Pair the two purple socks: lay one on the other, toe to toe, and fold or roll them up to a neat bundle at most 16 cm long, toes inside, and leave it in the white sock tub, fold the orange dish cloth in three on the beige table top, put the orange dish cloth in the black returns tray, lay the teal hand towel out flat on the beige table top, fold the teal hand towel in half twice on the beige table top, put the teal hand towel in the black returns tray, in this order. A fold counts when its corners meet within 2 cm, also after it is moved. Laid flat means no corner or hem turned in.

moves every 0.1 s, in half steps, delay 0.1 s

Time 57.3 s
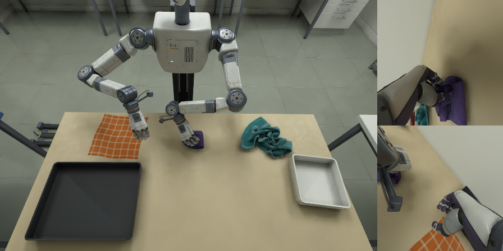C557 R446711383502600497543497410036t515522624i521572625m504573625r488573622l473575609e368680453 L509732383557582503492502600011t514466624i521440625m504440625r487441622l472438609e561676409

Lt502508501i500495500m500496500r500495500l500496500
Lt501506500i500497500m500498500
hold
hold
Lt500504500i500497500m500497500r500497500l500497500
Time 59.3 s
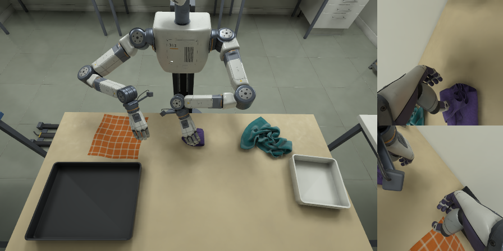C557 R446710383502600497543496410036t515522624i521572625m504573625r488573622l473575609e368680453 L508722383538592501492502600056t515490624i521419625m504419626r487418622l472416610e569668408

L504488501499500515500t500504500i500495500m500495500r500495500l500496499
L504494501500500513500i500496500
L504496501500500511500t500505500i500495500m500495500r500495500l501498499
L507496502500500511500
L507496502500500511500t500505500i500495500m500495500r500495500l500497499
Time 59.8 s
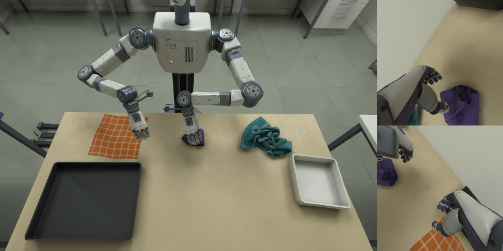C557 R446711383502600497543496410036t515522624i521572625m504573625r488573622l473575609e368680453 L508719383526597500491502600068t515495624i521412625m504412626r487411622l473411609e577665410

L506498500500500511500
L504498501498500511500t500505500i500495500m500495500r500495500l500496499
L506498500498500511500t500504500m500496500l500497499
L506498500500500511500t500505500i500495500m500495500r500495499l500496499
L509498501499500509500t500504500l500496499
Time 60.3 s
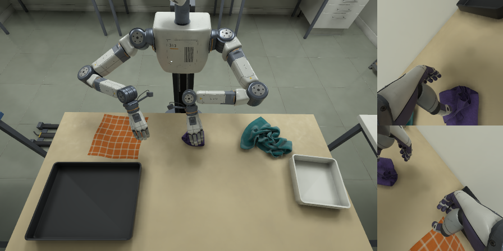C557 R446711383502600497543496410036t515522624i521572625m504573625r488573622l473575609e368680453 L510718383515599499491502600081t515501624i521405626m504405626r487405622l473406607e583666413

L507500502499500509500t500505500i500495500m500495500r500494500l500495498
L506500500500500511500l500496498
L506500500500500511500t500505500i500495500m500495500r500495500l499494497
L506498500499500509500
L506498500500500511500t500504499i500496499m500495500r500495500l500496498
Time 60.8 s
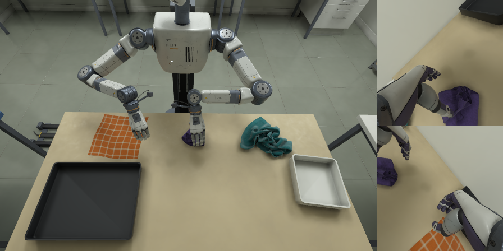C557 R446711383502600497543497410036t515522624i521572625m504573625r488573622l473575609e368680453 L511718384507600499491502600096t515509624i521397625m504398626r487397622l472398604e589667416

L506498500500500511500
L506500500499500509500
L503500501
hold
hold
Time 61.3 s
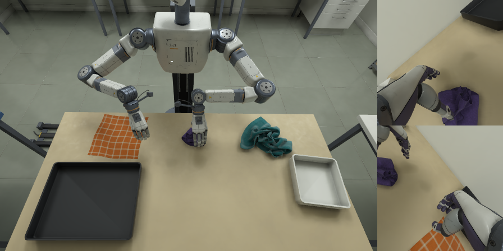C557 R446711383502600497543497410036t515522624i521572625m504573625r488573622l473575609e368680453 L512718384500600498491502600096t515512623i521394624m504394626r487393622l472396602e593668419

L500500500
L499510509e497498499
L493530523
L489546536
L488552538
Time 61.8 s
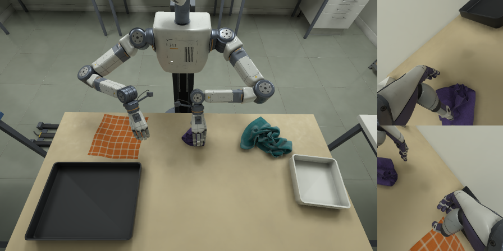C557 R446711383502600497543497410036t515522624i521572625m504573625r488573622l473575609e368680453 L511722387500600498491502600096t515512623i521394624m504394626r487393622l472396602e593669418

L491548529
L495544517
L498542507
L499540503e497512503
L500530500
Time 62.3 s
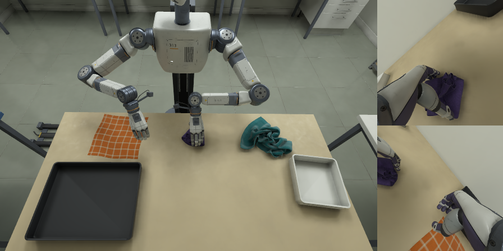C557 R446711383502600497543497410036t515522624i521572625m504573625r488573622l473575609e368680453 L509734392500600498491502600096t515512623i521394624m504394626r487393622l472396602e591677420

L501514497
hold
hold
Lt500496501i500502501m500501500r500506500l500504502
Lt500488503i499506502m500503500
Lt500478504i499512503m500507500r500507500l500504502
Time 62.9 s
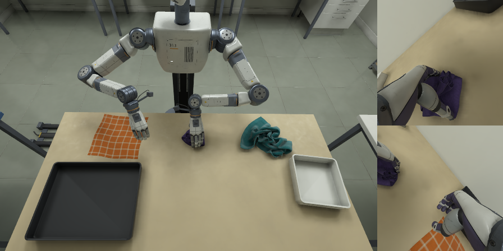C557 R446711383502600497543496410036t515522624i521572625m504573625r488573622l473575609e368680453 L510737392500600498491502600096t515512623i521395624m504394626r487394622l473397603e590678421

Lt500483503i500509502r500505500l499501501
Lt500487502i500506501m500505500r500504500l499500500
Lt500495501r500504500l499501500
Lt501490500i500504500m500504500
Lt501490500i500504500
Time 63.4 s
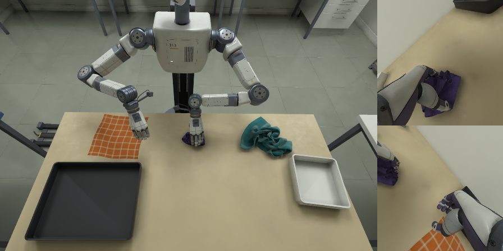C557 R446711383502600497543496410036t515522624i521572625m504573625r488573622l473575609e368680453 L509736392500600498491502600076t515495627i521406627m504402626r487403622l472403606e590677421

Lt501489500i500504500m500503500l500500501
Lt501492499i500505500m500504500r500502500l500502501
L500504500t500493499r500503500
Lt500494499i500504500m500504500r500504500l500503501
Lt500495498i500505499m500505499r500506500l501505502
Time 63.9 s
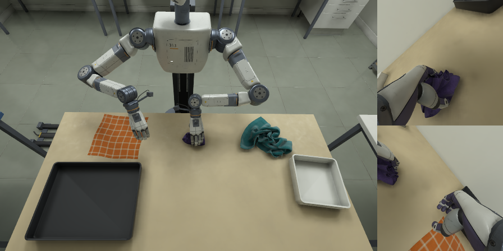C557 R446711383502600497543497410036t515522624i521572625m504573625r488573622l473575609e368680453 L510737392500600498491502600058t516483626i521413627m504408626r487407622l472406607e590678421

Lt500493497i500510498m500511499r500510500l501510502
Lt500498498i500507498r500512500l500512501
Li500506499m500508500r500512500l500512500
Lt500502500i500501500m500503500r500507500l500506500
Lt500507501i500496501m500498501r500498500l501500501
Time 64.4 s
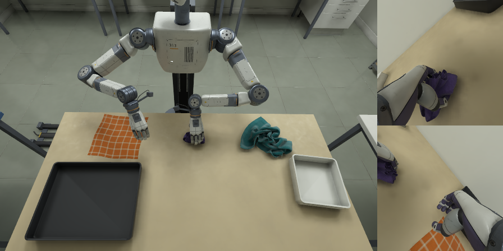C557 R446711383502600497543497410036t515522624i521572625m504573625r488573622l473575609e368680453 L510737392500600498491502600043t516479624i521422625m504419625r487421622l473420609e590678421

Lt499513501i500491500m500493500r500490500l500491501
Lt499513500i500491500m500492500r500489500l500490500
Lt500509500m500494500
Lt500504500l500497499
Lm500499500
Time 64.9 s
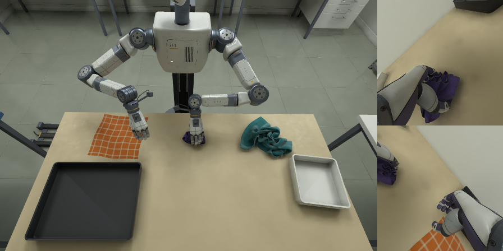C557 R446711383502600497543497410036t515522624i521572625m504573625r488573622l473575609e368680453 L509737392500600498491502600065t515493624i521413626m504413625r487412622l473411609e590678421

hold
Lt500495500i500501500m500501500r500506500l500504500
Lt501487500i500506500m500503500l500504500
Lt501480499i500510500m500505500l499503499
Lt501481498i500510500m500507500r500503500l499501498
Lt500486497i500509499m500508499r500506500l499505498
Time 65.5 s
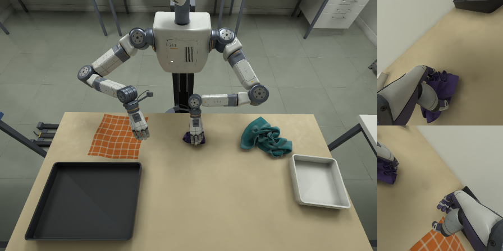C557 R446711383502600497543497410036t515522624i521572625m504573625r488573622l473575609e368680453 L509737392500600498491502600051t516483624i521418626m504415625r487417622l473417611e590678421

Lt500494499i500507499m500508500r500509500l500507499
Lt500499500i500504499m500505500r500507500
Lt499507501i500499500m500501500r500501500l500500501
Lt499513501i500494500m500497500r500495500l500496500
Lt499513502i500493501r500494500l500494500
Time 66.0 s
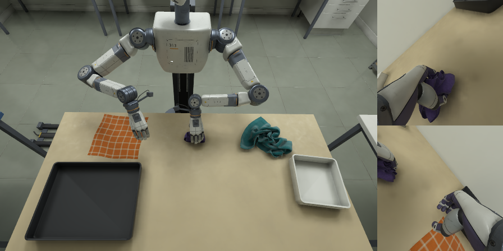C557 R446711383502600497543497410036t515522624i521572625m504573625r488573622l473575609e368680453 L509737392500600498491502600033t516473623i521427625m504424625r487426622l473423609e590678421

Lt500511501
Lt500504500m500499500
hold
hold
Lt500494500i500502500m500501500r500506500l500506500
Lt501487499i500506499m500503500
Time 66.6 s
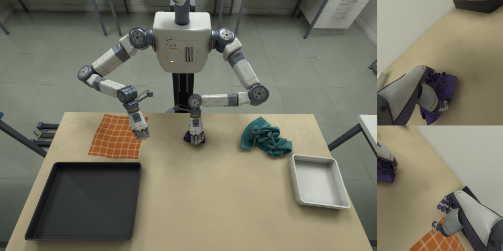C557 R446711383502600497543497410036t515522624i521572625m504573625r488573622l473575609e368680453 L510737392500600498491502600051t515487624i521420626m504421625r487420622l473417609e590678421

Lt501480497i500510499m500505500l500505500
Lt501483497i500510499m500506500r500504500l500504500
Lt500488497i500508499m500506499r500505500l500505500
Lt500496500m500505500r500506500l500506500
Lt499501501m500504500r500506500l500506500
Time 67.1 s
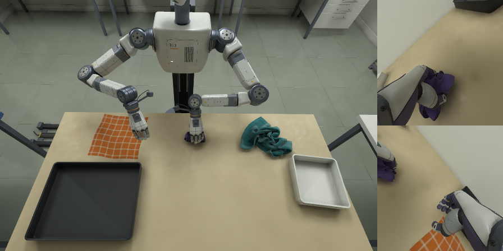C557 R446711383502600497543497410036t515522624i521572625m504573625r488573622l473575609e368680453 L509737392500600498491502600022t516466621i521431624m504427625r487428622l473426609e590678421

Lt499504501i500501500
Lt500499500i500503500m500503500r500504500l500504500
Lt500499500i500502500
Lt500499500i500501500m500501500
Lt500501501r500502499l500502500
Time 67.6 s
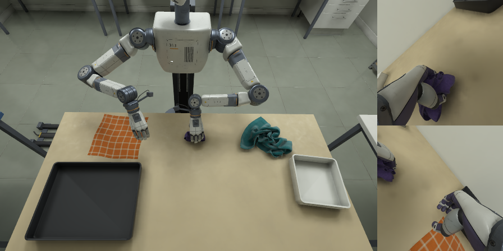C557 R446711383502600497543497410036t515522624i521572625m504573625r488573622l473575609e368680453 L509737392500600498491502600020t516468623i520434624m504432625r487435622l472433609e590678421

L500484500t499502501i500499501
L500456500t499502501
L500426500r500502500l500501500
L500406500m500501500l500502500e503454484
L500406500e500452483
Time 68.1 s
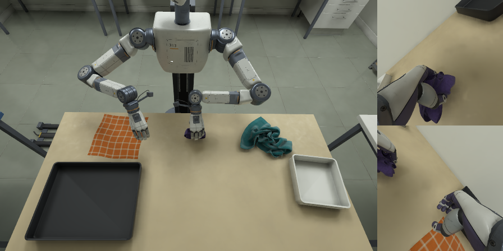C557 R446711383502600497543497410036t515522624i521572625m504573625r488573622l473575609e368680453 L510726392500600498491502600024t515472624i520433625m504432625r487437621l472434609e591675420

L500414500e499458485
L500440500t500501500e499470490
L500470500
hold
hold
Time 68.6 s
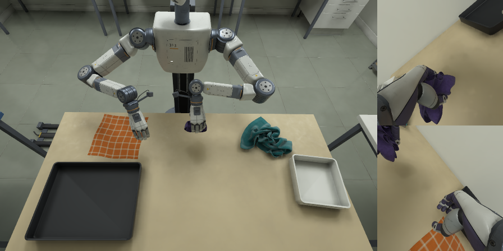C557 R446711383502600497543497410036t515522624i521572625m504573625r488573622l473575609e368680453 L510710392500600498491502600025t515473624i520433625m504433625r487438621l472436609e591665416

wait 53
B500501500
B500503500
L500500500 B500505500
B500506500
B500507500
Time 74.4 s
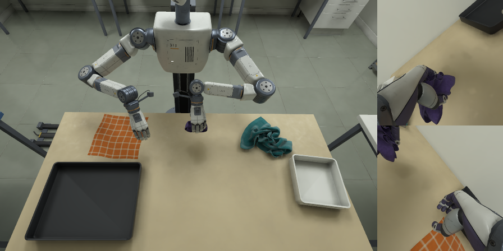C557 R447711383502600497543496410036t515522624i521572625m504573625r488573622l473575609e369680453 L511710392500600498491502600026t515473624i520433625m504433625r487438621l472436609e592665416

B500508500
B500509500
B500510500
B500510500
B500510500
